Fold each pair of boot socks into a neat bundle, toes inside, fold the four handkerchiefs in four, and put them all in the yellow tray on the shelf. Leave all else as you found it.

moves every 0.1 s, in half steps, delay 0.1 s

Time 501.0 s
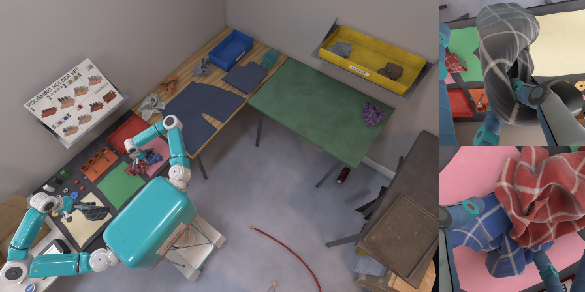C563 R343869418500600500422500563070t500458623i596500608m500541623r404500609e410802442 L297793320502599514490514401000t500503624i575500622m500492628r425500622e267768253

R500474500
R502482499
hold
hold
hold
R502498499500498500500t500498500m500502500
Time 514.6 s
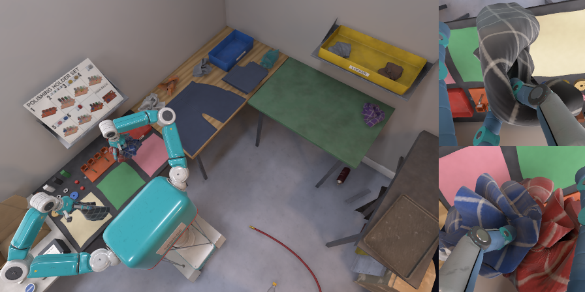C563 R341794404486599504405486527002t500497622i576500622m500512623r416500618e409767432 L297793320502599514490514401000t500503624i575500622m500492628r425500622e267768253

hold
hold
hold
hold
hold
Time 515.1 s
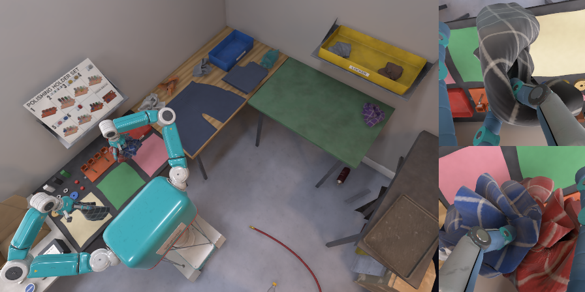C563 R341793404486599504405486527002t500497622i576500622m500512623r416500618e409767432 L297793320502599514490514401000t500503624i575500622m500492628r425500622e267768253

hold
hold
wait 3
B500500499
B499500494
B499500487
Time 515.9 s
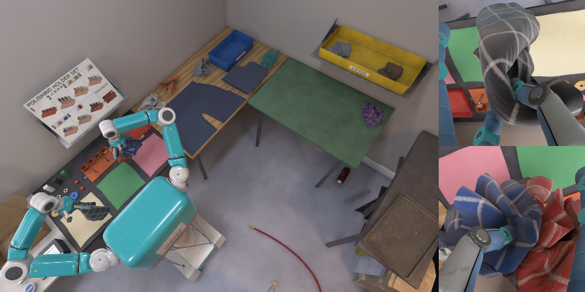C563 R341793404486599504405486527002t500497622i576500622m500512623r416500618e409767432 L297793320502599514490514401000t500503624i575500622m500492628r425500622e267768253

B499500478
R505496497 B498499471
B497498465
B496497460
B496496454
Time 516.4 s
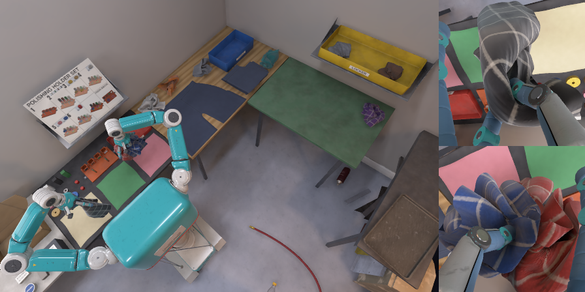C563 R348793406487599505407486533002t500497622i576500622m500512623r416500618e419767428 L299793325503599514483514402000t500503624i575500622m500492628r425500622e264768261

R501498502 L501498502 B496495447
R501498502500502500500 B495494440
Re503494496 B494492434
B494490428
B495488422
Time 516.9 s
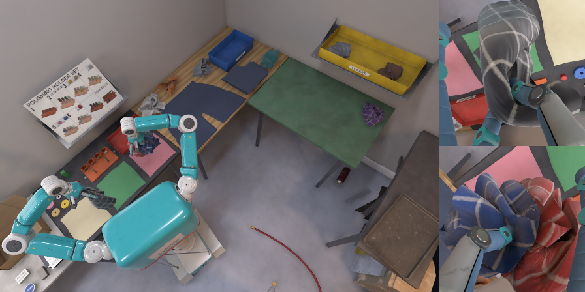C563 R369793409488599507416486552002t500497622i576500622m500512623r416500618e442767418 L305793339505599513464514408000t500502624i575500622m500492628r425500622e258768282

L501498502 B495486416
R503498501 B495485413
R502498499 B495482410
B496480405
L501498502 B497478402
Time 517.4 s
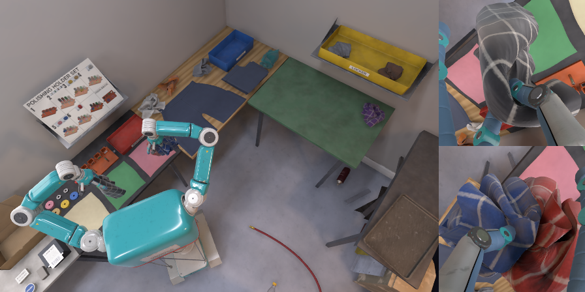C563 R394793407490599510430486570001t500498622i576500622m500512623r416500618e470766396 L315793354508599511444514418000t500502624i575500622m500491628r425500622e257768313

B497476403
B497473408
B496470411
B496468412
R502498499 L502498499 B496465410
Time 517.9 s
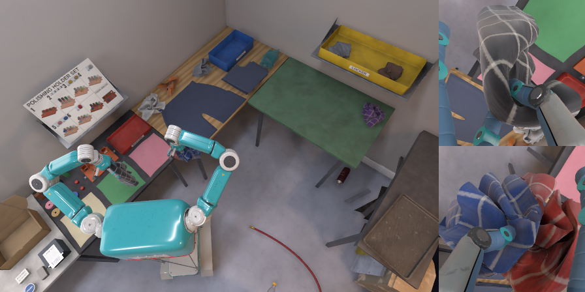C563 R429793396494599513458486590001t500498622i576500622m500512623r416500618e495766363 L336793373511599508419514443000t500502624i575500622m500491628r425500622e266768352

B496463414
B495460422
B495457428
B495454429
B495452431
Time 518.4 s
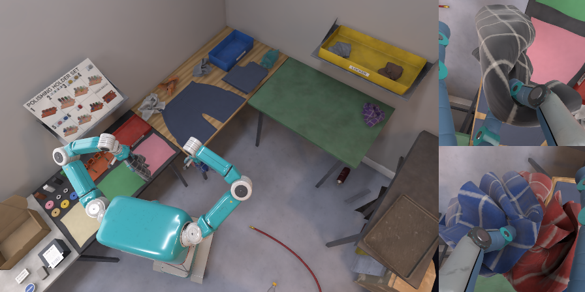C563 R454793378498599514487486598001t500498622i576500622m500512623r416500618e507766327 L359793384513599504406514469000t500502624i575500622m500491628r425500622e286768385

B496450443
B495448449
R498496501 B495445458
B495444460
B494443454
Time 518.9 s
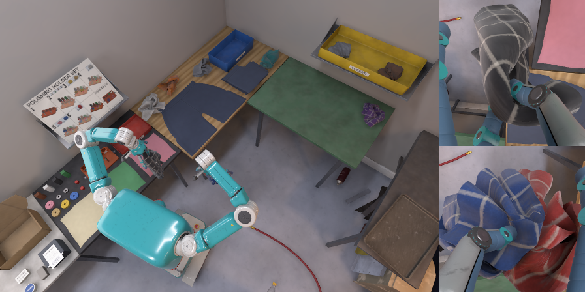C563 R469794363501599514507486599001t500498622i576500622m500512623r416500618e509767301 L377793389514599501401514489000t500502624i575500622m500491628r425500622e306768406

B495441469
B495439474
B495438478
L501496497 B496436493
B495436497
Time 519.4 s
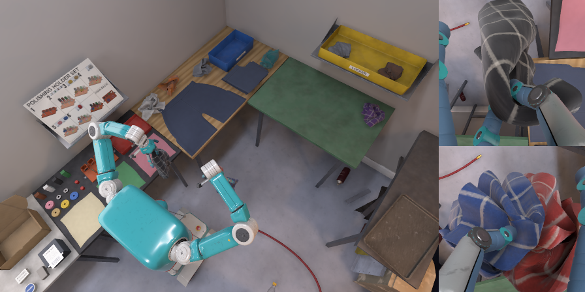C563 R477793351503599514522485596001t500498622i576500622m500512623r416500618e508766284 L390793390514599499401514505000t500502624i575500622m500491628r425500622e322768416

L495498498 B496435502
B497435500
B500436499
R504500503 B503435512
L499498503 B504435517
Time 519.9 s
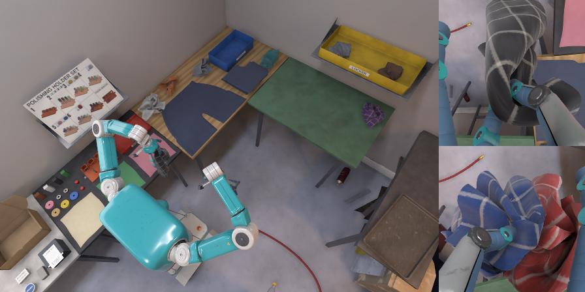C563 R480793348504599514526485595001t500498622i576500622m500512623r416500618e508766281 L394793391514599499401514509000t500501624i575500622m500492628r425500622e327768420

R494494496500498500500 B505434519
B505434520
B503434521
B501434521
hold
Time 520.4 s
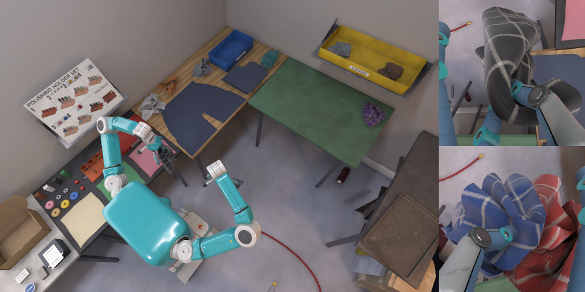C563 R483793351503599514526486595001t500498622i576500622m500512623r416500618e510766283 L398794395514599498401514509000t500501624i575500622m500492628r425500622e330768424

Lt500474479
B496438486
B498439478
hold
B501437519
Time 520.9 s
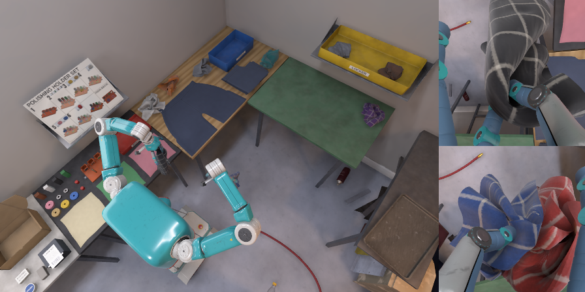C563 R483793350504599514526486595001t500498622i576500622m500512623r416500618e511766283 L398793394514599499401514510000t500501623i575500622m500492628r425500622e331768424

R489496501499500498500
B499437519
B498439502
B499440490
B501439503
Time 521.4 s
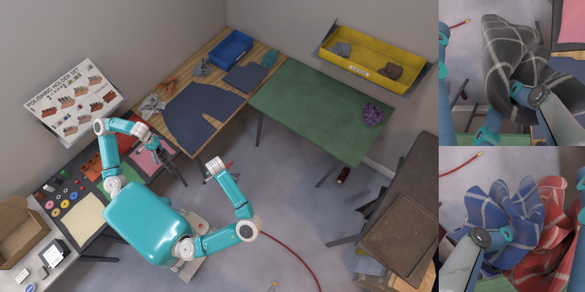C563 R482793354504599514523486596001t500498622i576500622m500512623r416500618e512766287 L395793395514599499401514506000t500501623i575500622m500492628r425500622e329768423

B502438515
B502438520
B502438520
B502438520
B502438520
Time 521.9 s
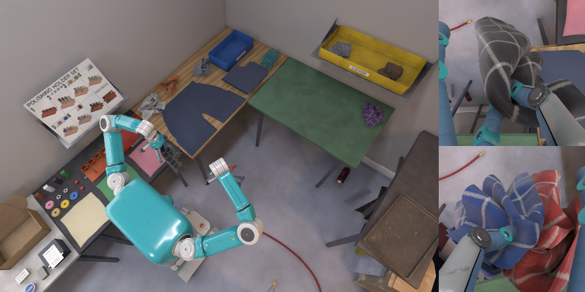C563 R486793353504599514527486595001t500498622i576500622m500512623r416500618e513766285 L402793397514599498401514510000t500501623i575500622m500492628r425500622e335768427

B502438519
B503438519
B504438518
B504438519
B504438520
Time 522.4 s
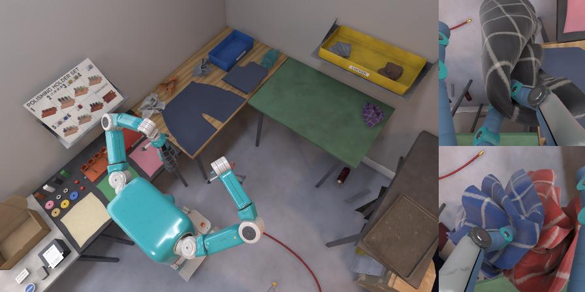C563 R488794354504599513528486595001t500498622i576500622m500512623r416500618e515766286 L404793399514599498402514511000t500501623i575500622m500492628r425500622e337768429

B504438520
B504438521
B504438521
B505438521
B505438520
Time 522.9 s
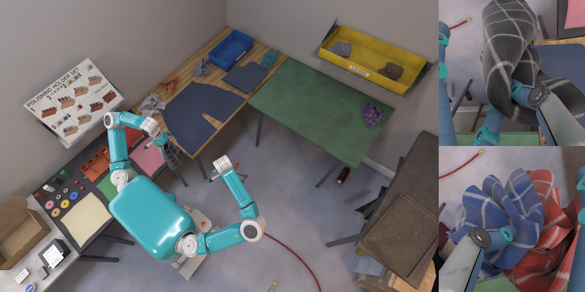C563 R490794356504599513528486595001t500498622i576500622m500512623r416500618e516766287 L406793401514599498402514511000t500501623i575500622m500492628r425500622e339768431

B504438520
B504438520
B505438520
B505438520
B504438521
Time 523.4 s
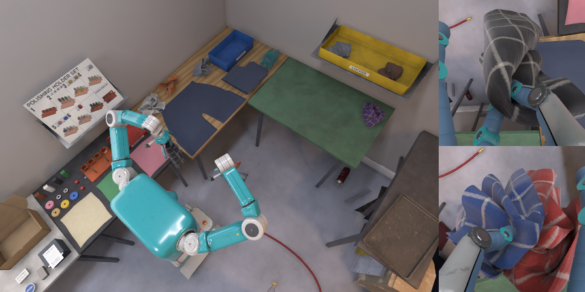C563 R492794358504599513529486595001t500498622i576500622m500512623r416500618e518766289 L408793403514599498402514512000t500501623i575500622m500492628r425500622e342768434

B504438521
B504438519
B504438520
B504438520
B504438519
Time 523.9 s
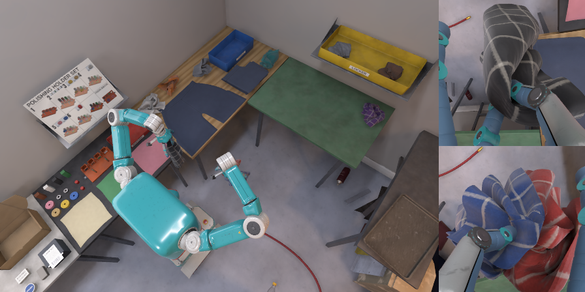C563 R494794359504599513529486595001t500498622i576500622m500512623r416500618e520766291 L410793405514599498402514512000t500501623i575500622m500492628r425500622e343768436

B503439519
B503439519
B502439513
B502439510
B502439509
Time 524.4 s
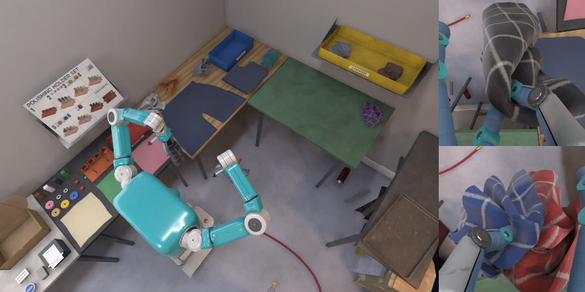C563 R494793362504599513527486595001t500498622i576500622m500512623r416500618e521766294 L410793406514599498402514511000t500501623i575500622m500492628r425500622e343768436

B502439509
hold
B501439510
hold
hold
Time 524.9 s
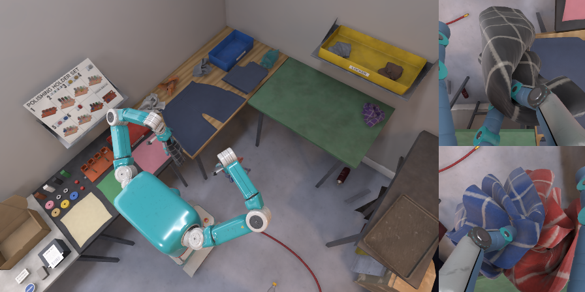C563 R494794364504599513526486596001t500498622i576500622m500512623r416500618e522766296 L409793407514599499401514509000t500501623i575500622m500492628r425500622e342768437

hold
B501441499
B503441496
B506440509
B507440517
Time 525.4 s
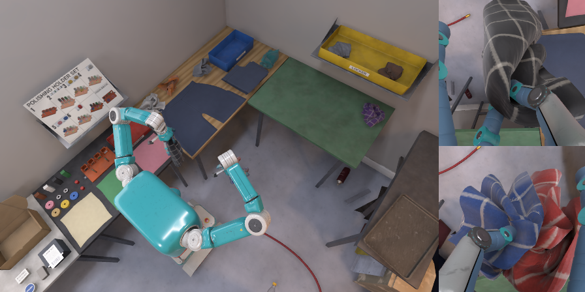C563 R495793362505599514529486595001t500498622i576500622m500512623r416500618e522766293 L412793407514599498402514512000t500501623i575500622m500492628r425500622e347768439

B506440519
hold
R498496496
hold
B499444477
